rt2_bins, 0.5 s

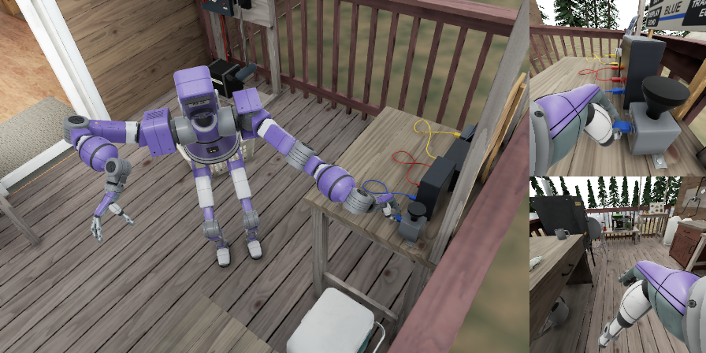R 481 -381 154, 54 20 -82, 34 -94 0, 96, tips 15 -12 123, 21 106 124, 4 106 125, -13 107 122. L 630 613 53, 36 46 -81, 78 -63 -1, 1, tips 8 -37 122, 16 -61 126, 7 -45 62, -10 -43 56. Base. Camera 1440 62 1256, -69 8 -72, 21 97 -10

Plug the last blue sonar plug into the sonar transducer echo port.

0 128 128 128 128 128 128 0 128 128 128 128 128 128 128 128 128 128 128 128 128 128 128 128 128 130 255 126 143 138 125 113 140 128 128 128 128 128 127 128 128 128
